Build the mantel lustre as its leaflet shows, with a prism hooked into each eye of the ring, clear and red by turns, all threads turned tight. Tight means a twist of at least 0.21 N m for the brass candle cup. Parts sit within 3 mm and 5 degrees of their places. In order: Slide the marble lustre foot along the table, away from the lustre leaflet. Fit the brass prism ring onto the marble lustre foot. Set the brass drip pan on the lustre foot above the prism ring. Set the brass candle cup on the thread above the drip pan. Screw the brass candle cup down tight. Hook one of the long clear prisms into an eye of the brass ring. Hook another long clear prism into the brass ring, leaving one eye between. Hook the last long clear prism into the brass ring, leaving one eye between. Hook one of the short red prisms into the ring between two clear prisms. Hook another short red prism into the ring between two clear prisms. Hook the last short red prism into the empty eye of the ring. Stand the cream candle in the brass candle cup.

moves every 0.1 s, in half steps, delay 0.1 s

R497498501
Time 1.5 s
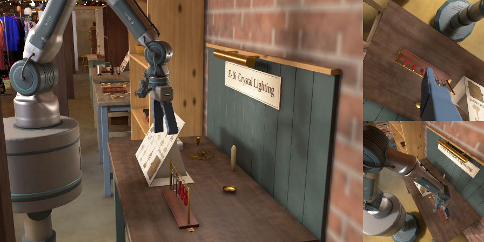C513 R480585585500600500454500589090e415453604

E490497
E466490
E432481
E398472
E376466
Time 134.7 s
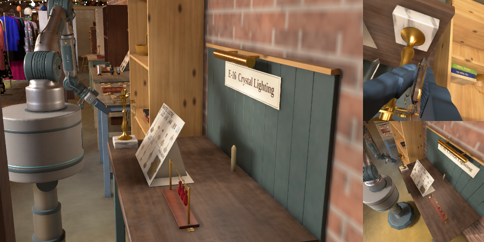C513 R401619807571568521475497597013e355485764

hold
hold
R510496500
R520496503
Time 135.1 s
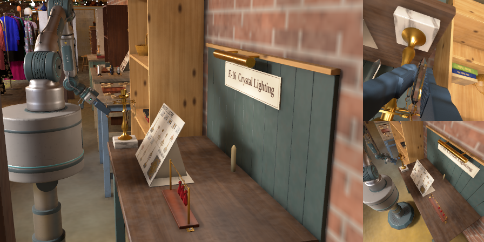C513 R401619807571568520475497597013e355485764

R526496504500498500500
R526496504
R523496499
R520496495
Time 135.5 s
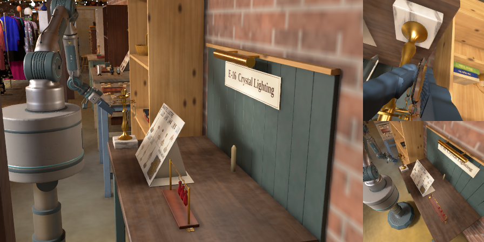C513 R407618808571568521474498597013e359485764

R512498493
R508500494
R501504496
R500506498
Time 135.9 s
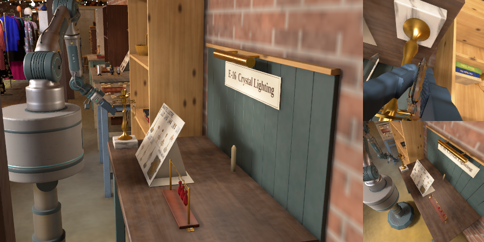C513 R409619808571568521474497597013e361485764

R499506498
R499506498
hold
hold
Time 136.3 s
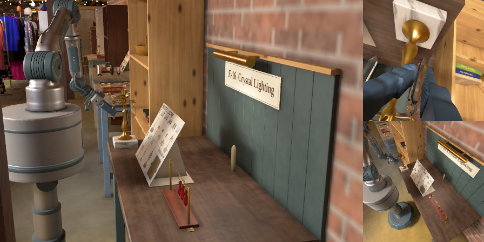C513 R409621808571567521474497597013e361487765

R499498496
hold
R499498496500500500512
hold
R499498498
hold
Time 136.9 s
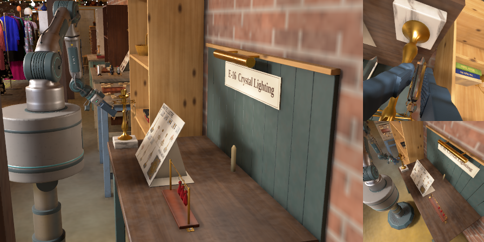C513 R409621808571567521474498597024e361487766

hold
R498496500
R498496501
hold
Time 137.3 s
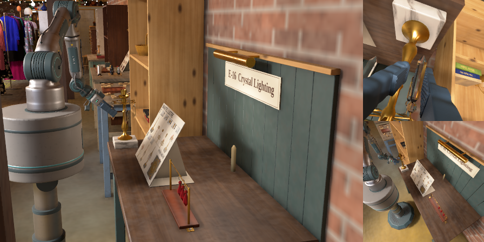C513 R409621808571568521474498597025e361487766

hold
hold
R475498492
R450498485
R426500467498498500500
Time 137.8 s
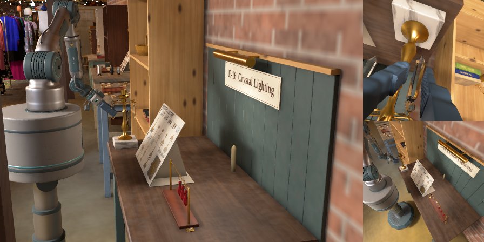C513 R407621808571568521474498597025e360487766

R425504446494496499500
R467512411484492498500
R520520387475490499500
R557526374474490502500
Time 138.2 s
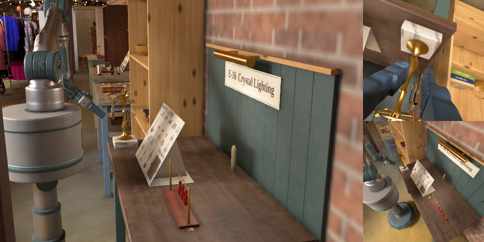C513 R395623795571568519470505595025e352486765

R564526375474492504500
R567522379477496506500
R568520382481500510500
R573520383486504512500
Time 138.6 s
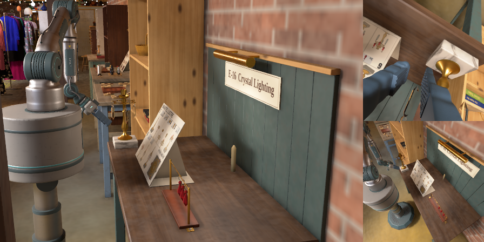C513 R407628773568572512465519592025e363487765

R577520385489508514500
R577520388495512516500
R576520389500516516500
R571516391503518515500
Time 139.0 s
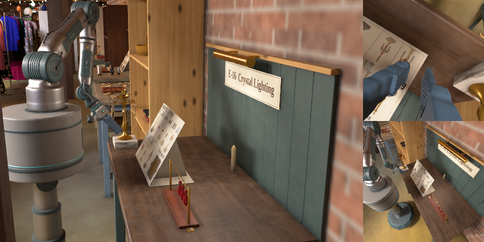C513 R423632750561579503467522592025e388488760

R566512392506520514500
R557510394508520512500
R553508394510520513500
R549506394513520511500
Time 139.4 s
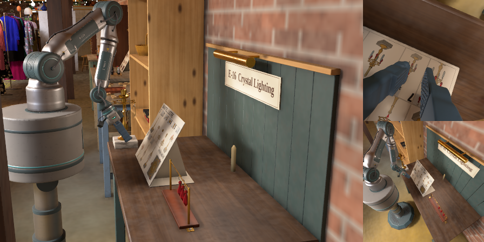C513 R437636729552585499477516596025e416488742

R546504393514522508500
R542502393515522508500
R539502395515522505500
R536500392516520502500
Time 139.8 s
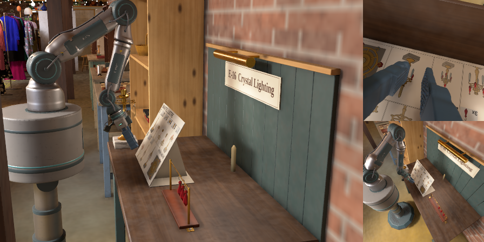C513 R447637707545589500490505599025e435487714

R534500390516520499500
R533496385518518496500
R533496381516516494500
R531494375515516491500
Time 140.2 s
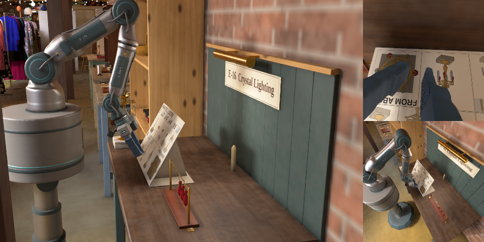C513 R455638684545589505504493600025e442487681

R530494374513514490500
R528492372510510488500
R529492372507506484500
R530494370502502483500
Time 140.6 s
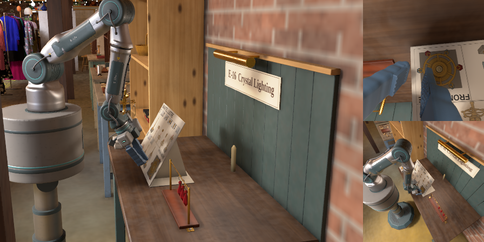C513 R462637658552585509512482598025e436488649

R531494369500500484500
R533496370496496484500
R535498369492492484500
R538502371487490482500
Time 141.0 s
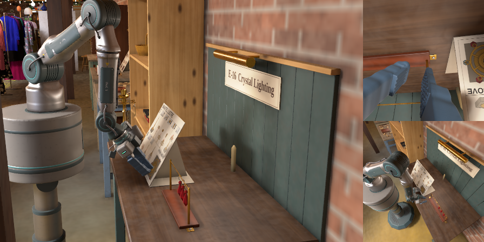C513 R469636631561579511509480598025e425491626

R539504371486490485500
R544508372483488487500
R546512376482486486500
R545518389481486488500
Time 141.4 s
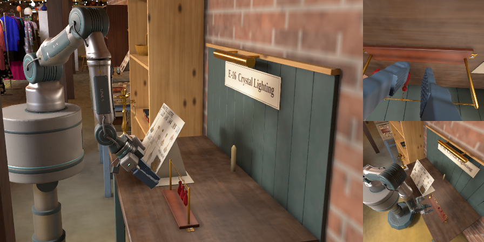C513 R477638604568573509499488599025e419499613

R544520402482486491500
R535516429484490492500
R526510454488494495500
R511504479
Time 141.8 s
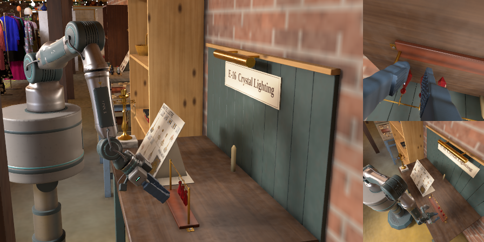C513 R487642583572569508488500599025e417510606

hold
hold
hold
hold
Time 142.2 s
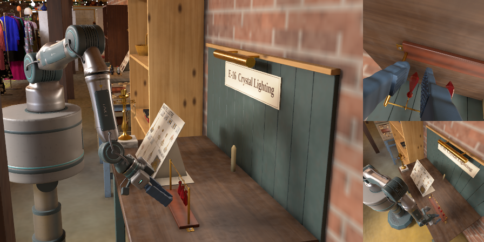C513 R488643580573568507487503599025e417512605

hold
R497496504
R497496506
hold
hold
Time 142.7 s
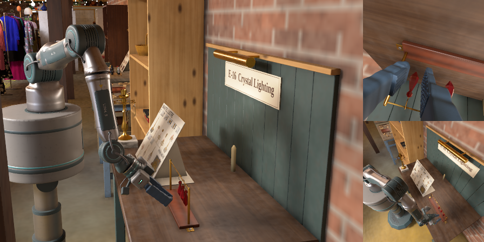C513 R488643581573568507487503599025e417511605

hold
R512506502
R528516504
R543524507498500498500
R547524508
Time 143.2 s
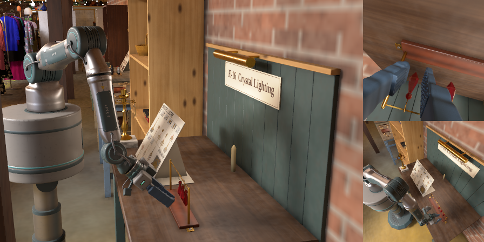C513 R491645581573568507487503599025e419514606

R546516505
R539508507500500500500
R534502506
R528500505500500500485
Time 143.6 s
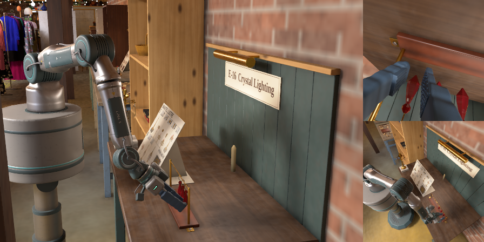C513 R501649582573568507487504599025e424520608

R516498501
hold
hold
R496496499
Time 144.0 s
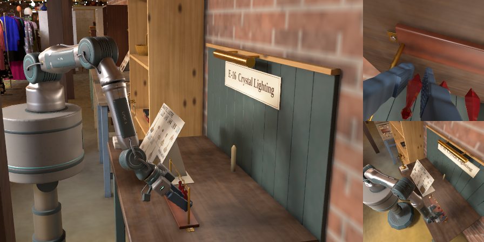C513 R505649582573568507487503599016e426521609

hold
R498498500500500500495
R498498502500500500504
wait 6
R496488501
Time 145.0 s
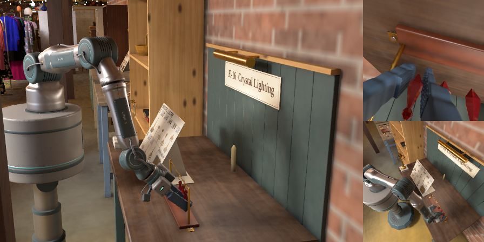C513 R505649582573568507487503599015e426522609

R496482501
R494480499
R492484501
R486486500
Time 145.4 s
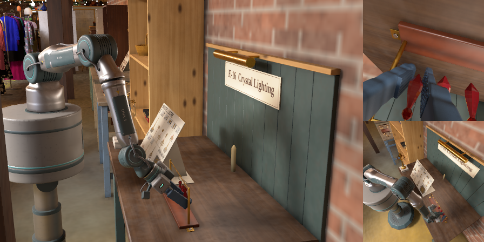C513 R505647582573568507487504599015e426519610

R478488498
R463486494
R448480493500502500500
R431470499506508501500
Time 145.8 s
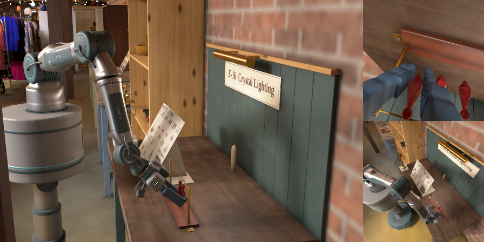C513 R500645581573568507487504599015e423517608

R421464512512516504500
R423462551517518506500
R432466592519516509500
R444470620520512510500
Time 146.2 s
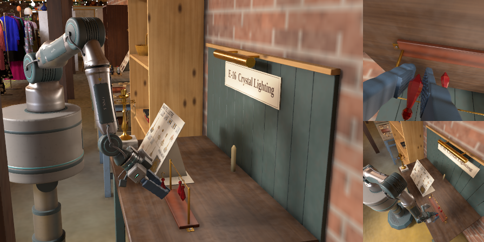C513 R484638587572570505498495600015e417506608

R450474627519510511500
R453478628518508512500
R454480629516508512500
R455484632515506511500
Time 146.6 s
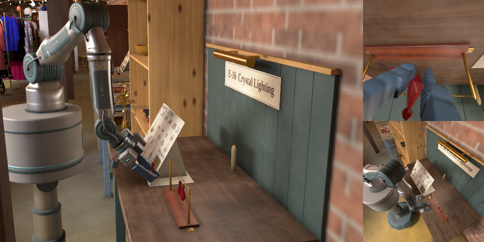C513 R474633612566574508507483598015e419493617

R456490632513506513500
R456498632510502514500
R459502631506500515500
R460506631505496515500
